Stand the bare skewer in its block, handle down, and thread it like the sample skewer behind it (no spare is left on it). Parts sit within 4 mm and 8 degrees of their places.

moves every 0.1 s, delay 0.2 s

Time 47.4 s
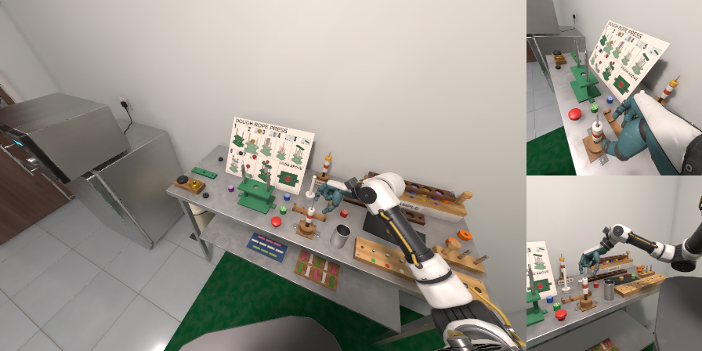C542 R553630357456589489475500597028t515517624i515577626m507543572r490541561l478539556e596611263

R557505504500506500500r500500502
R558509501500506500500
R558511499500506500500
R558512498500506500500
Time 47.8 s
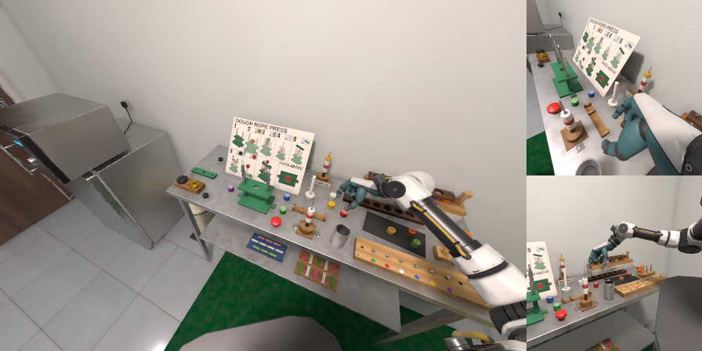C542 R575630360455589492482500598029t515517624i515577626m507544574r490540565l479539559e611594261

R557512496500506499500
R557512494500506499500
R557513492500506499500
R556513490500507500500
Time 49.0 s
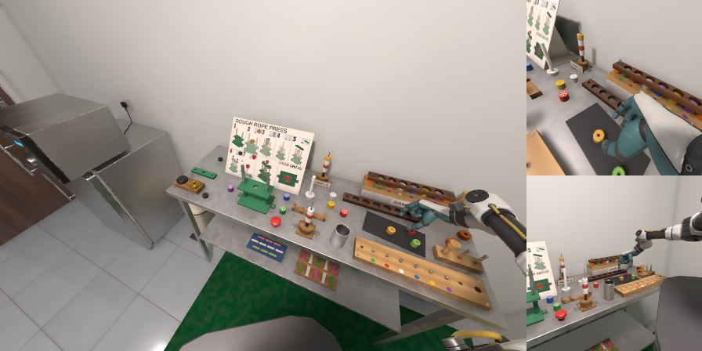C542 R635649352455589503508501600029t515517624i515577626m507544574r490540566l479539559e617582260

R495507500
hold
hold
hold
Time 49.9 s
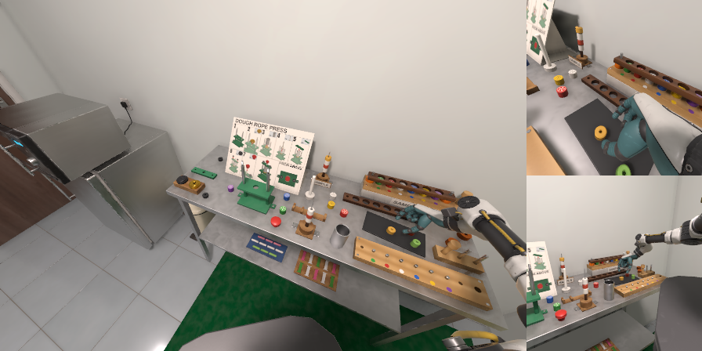C542 R633654352455589504509500600028t515517624i515577626m507544574r490540566l479539559e615586260

R487521500t500506499i500494499m500500499r500500499
R489518500t499500500i500501500m500500501r500500501l500500501
R491513500t500499500
R495507500500500500500
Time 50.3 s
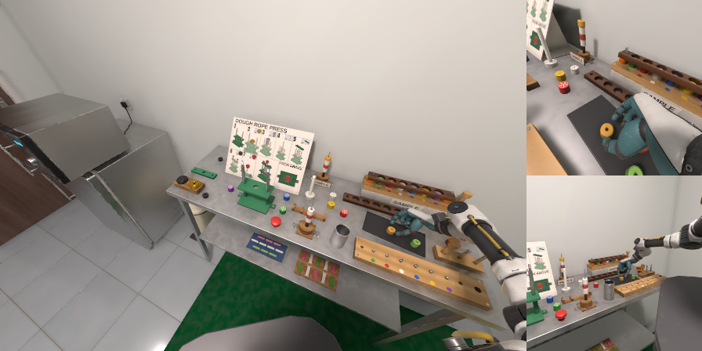C542 R629660352455589504509500600020t515522624i515570625m507544573r490540565l479539559e613590260

hold
hold
R498500499
hold
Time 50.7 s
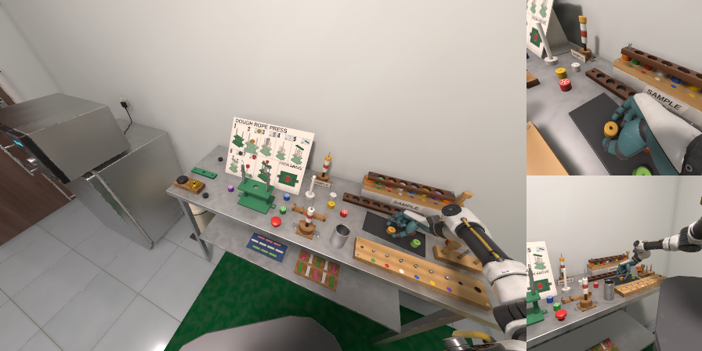C542 R628663352455589504509500600023t515520624i515573625m507544574r490540566l478539559e611593261

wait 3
R499501500t500504500i500496500
hold
R499501499t500504500i500496500
Rt500503500i500496500
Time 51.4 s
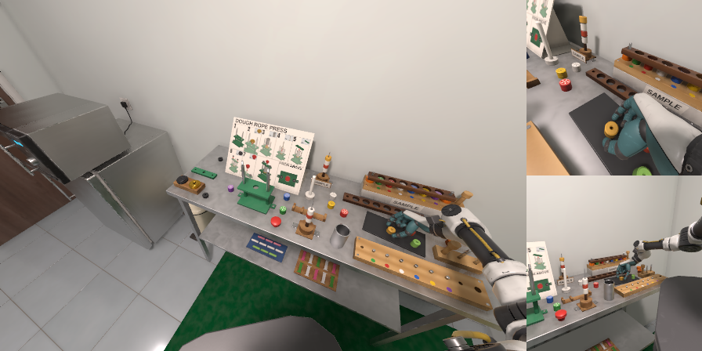C542 R628663352455589504509500600022t515521624i515572625m507544574r490540566l478539559e611593261

Rt500503500i500496500
R498499500t500503500i500496500
R499492500t500504500i500498500
R498482500t500502499i500497499m500500499
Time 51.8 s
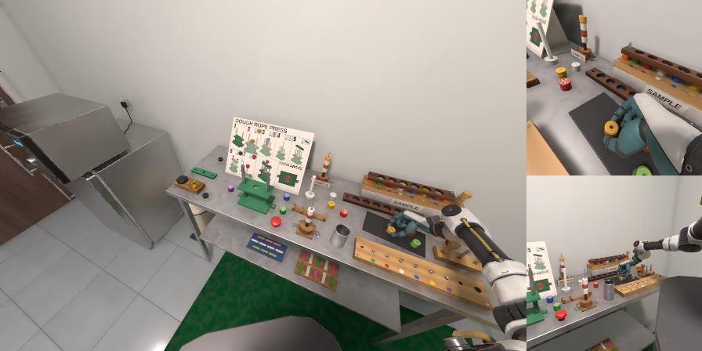C542 R628663352455589504509500600015t515525624i515567625m507544574r490540566l478539559e611593261

R491470500500497500500t500506499i501493498m500500497r500500497l501500498
R480463501500494500500t500507498i501492498
R465465503500492500500t500508498m500500497r500500497l501500497
R451472504500490500500i501493498m500500497r500500497
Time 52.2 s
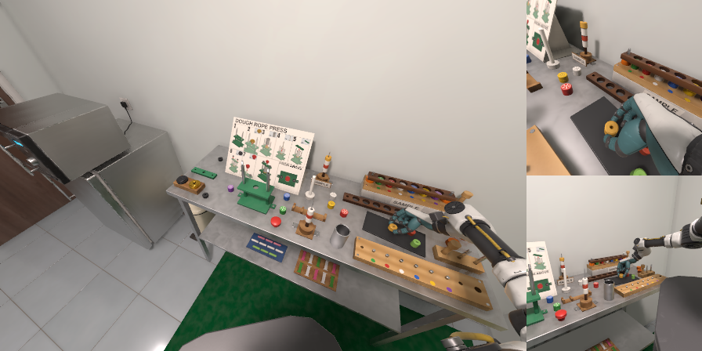C542 R627657352455589503507500600013t516526624i515565625m507544573r490540565l479539559e615588258

R443478504500490501500m500500497r500500497l501500498
R441481505500490501500m500500497r500500497l500500498
R441482505500490500500m500500497r500500497l500500498
R442482505500490500500
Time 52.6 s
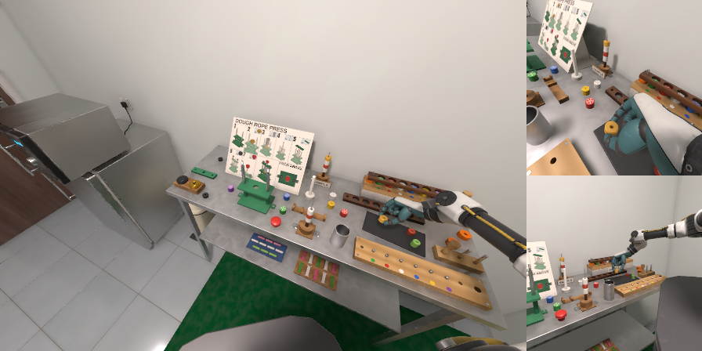C542 R611645353455589498495500600011t516528624i516564625m507544569r490540561l479539556e620577256

R443480505500491500500t500506499m500500497r500501498l500501498
R443478505500491500500
R444475505500491500500
R445473505500491501500m500501498r499501498l500501498
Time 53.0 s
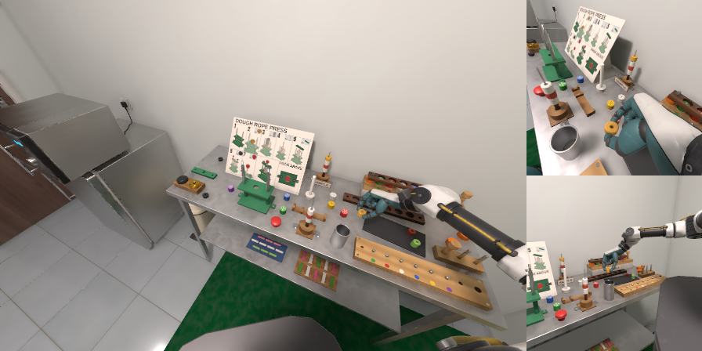C542 R588637355456589491482500598010t516528624i516564625m507544566r490540559l479540553e619580256

R447471505500491501500
R449471505500491501500
R456474504500493500500r500502499l500501500
R464479503500494500500
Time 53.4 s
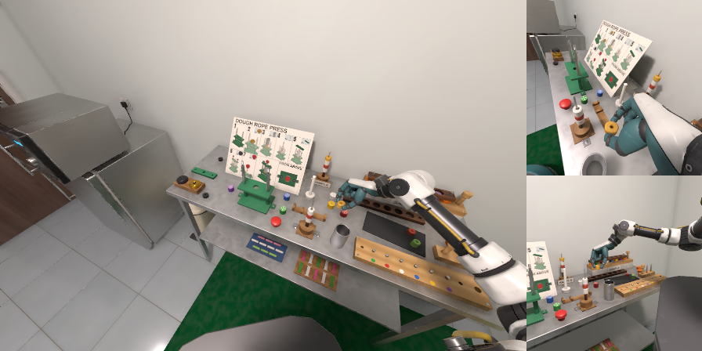C542 R567627357457589486470500595011t516529624i516564624m507545563r490541556l478541551e611594262

R474485501
R482490501500498500500
R488494500500498500500
R492496500
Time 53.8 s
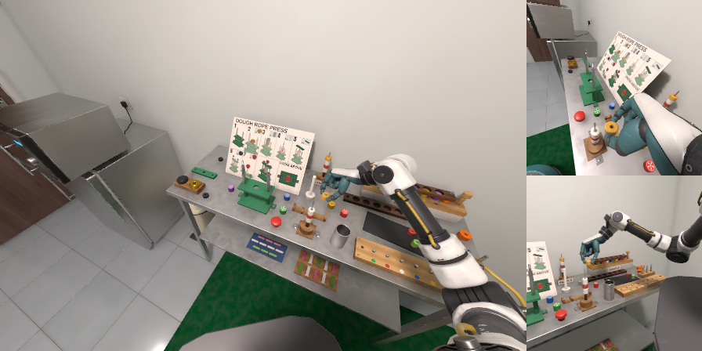C542 R553618358458589483462500593011t516529624i516564624m507545563r490543556l478542551e600604270

hold
hold
hold
R494501497
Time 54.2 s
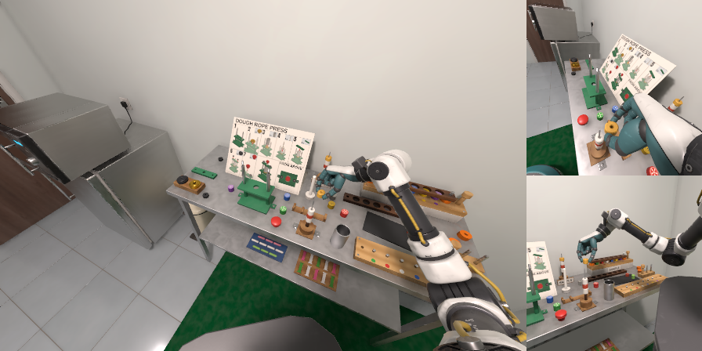C542 R549616358458589482460500592011t516529624i516564624m507545563r490543556l478542551e597606273

R489502494
R485503493
R486504493
R491505496
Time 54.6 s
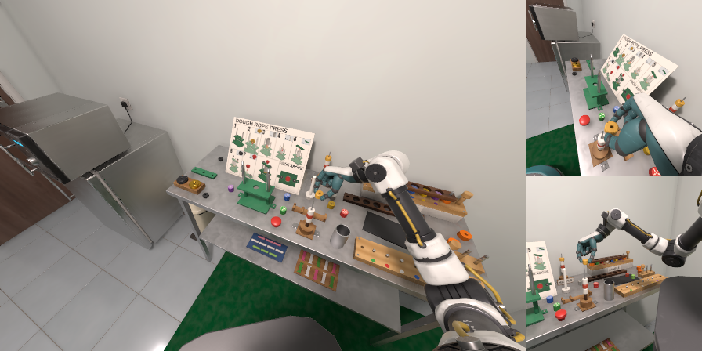C542 R547616357458589482460500592011t516529624i516564624m507545563r490543556l478542551e596607273

R495507497
R498509499
R499512499
R499519500
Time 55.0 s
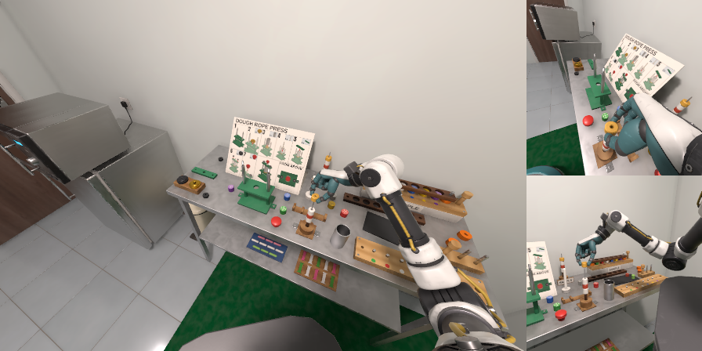C542 R544618355458589482460500592011t516529624i516564624m507545563r490543556l478542551e593610272

R499525500
R499527499
R499524499
R499516499
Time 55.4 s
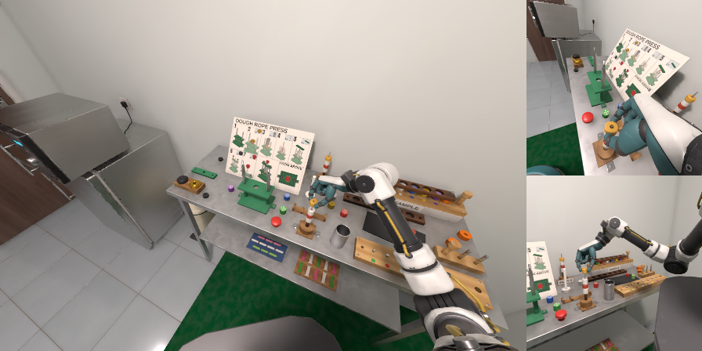C542 R544626355458589482460500592011t516529624i516564624m507545563r490543556l478542551e591613270

R499507500
hold
hold
Rt501507499i500494499
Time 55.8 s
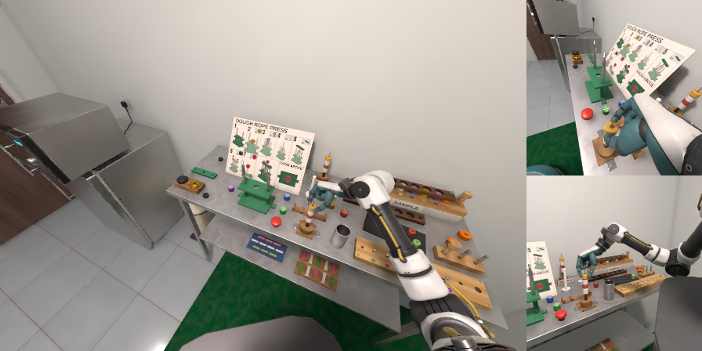C542 R544631355458589482460500592011t516529624i516564624m507545563r490543556l478542551e589615268

Rt500503499i500497499
R499501499t500499500i501500500
Rt500497500i501502500
Rt500496500i500504500
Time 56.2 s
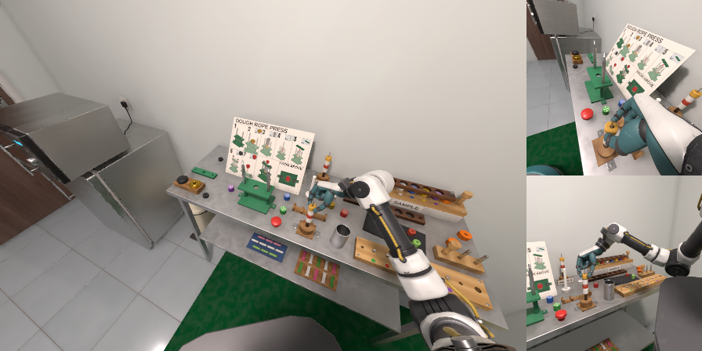C542 R544631355458589482460500592011t516529624i515564625m507545563r490543556l478542551e589615268

R502498501t500489500i500511500m500499503r500499502l500499501
R507493503t499486500i499515500m500499507r500497503l501498505
R516484507m500498507r500498506l500499503
R524476510m499500506r500499504l501499505
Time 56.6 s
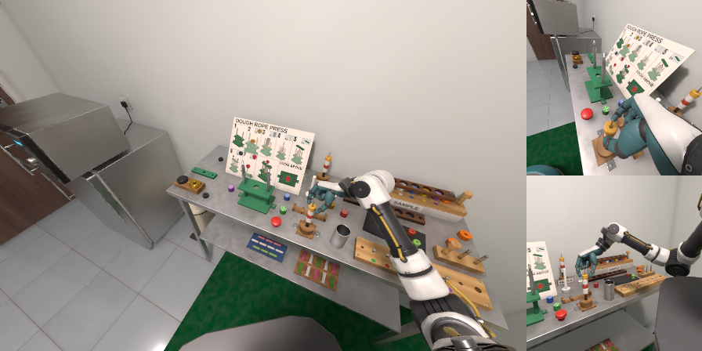C542 R545630356458589482460500592023t516520624i516572625m507544565r490542557l478541552e590615268

R527472512m499500505l501499504
R524474510i500501501r500500502
R519478508r500500502
R513484505r500500502l500500501
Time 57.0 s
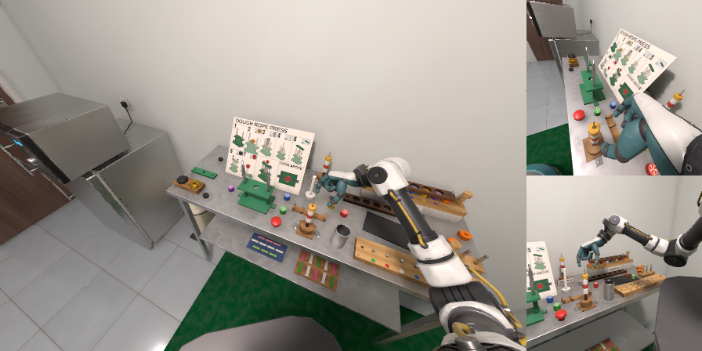C542 R554621360458589482460500592035t515512624i515581625m506543573r490540562l479540558e597607271

R508489503r500500502l500500501
R505494502r500500502
R502497501r500500502
R500499500
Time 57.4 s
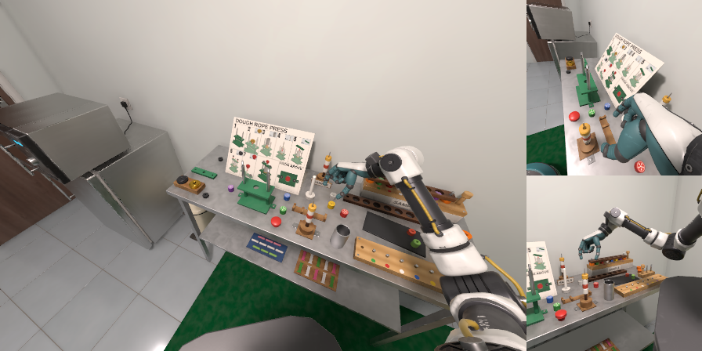C542 R559615362458589482460500592036t515512624i515582626m506543574r490540564l478539559e601601274

hold
hold
hold
hold
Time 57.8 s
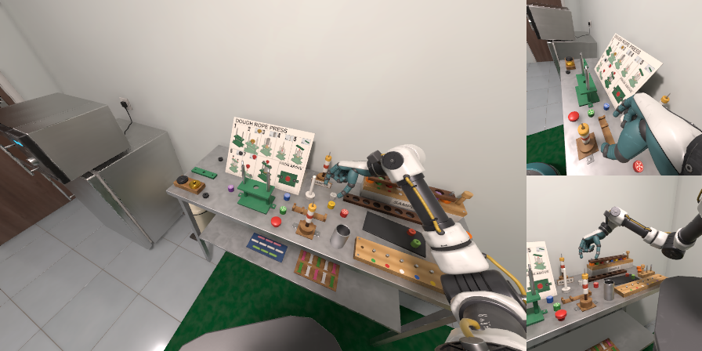C542 R560614362458589482460500592036t515512624i515582626m506543574r490540566l478539559e601600274

hold
hold
hold
hold
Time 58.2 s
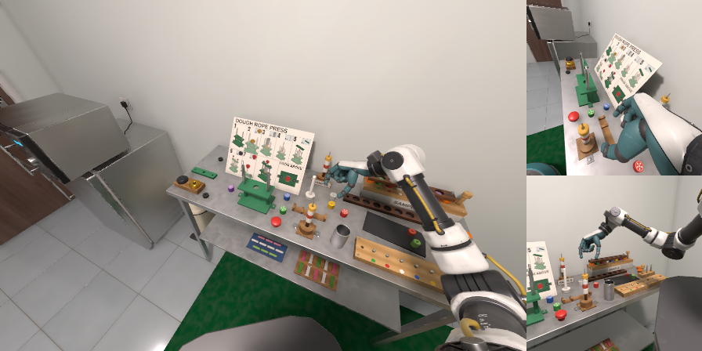C542 R560614362458589482460500592036t515512624i515582626m506543574r490540566l478539559e601600274

hold
hold
hold
hold
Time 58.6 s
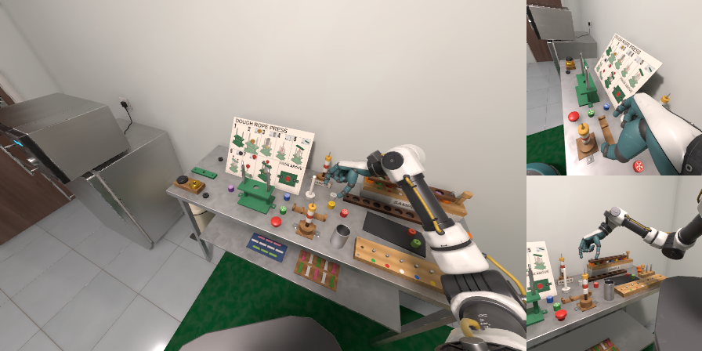C542 R560614362458589482460500592036t515512624i515582626m506543574r490540566l478539559e601600274

done
